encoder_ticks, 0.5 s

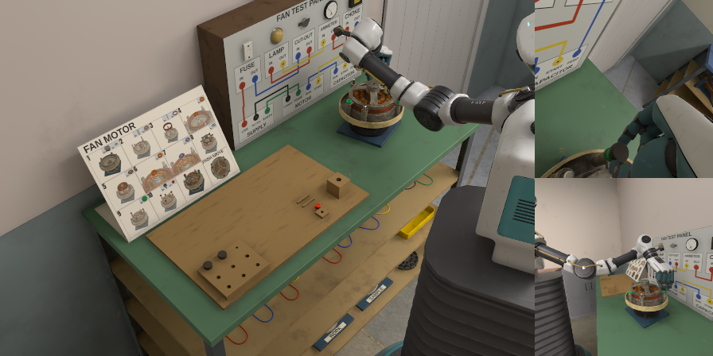R joints 50 32 57 -15 -98 71, 509 -606 155, 1 1 -100, -11 -99 -1, 6, tips 14 32 124, 15 63 124, 6 44 65, -10 40 58, -21 40 53. Torso joints 344. Base. Camera 94 905 1098, 36 -65 -67, -89 -45 -4
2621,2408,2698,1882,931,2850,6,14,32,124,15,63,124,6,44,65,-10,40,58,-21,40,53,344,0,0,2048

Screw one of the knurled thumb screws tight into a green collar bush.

2705,2378,2556,1804,909,2974,12,14,28,124,16,67,125,6,44,66,-10,40,59,-21,40,54,345,0,0,2048
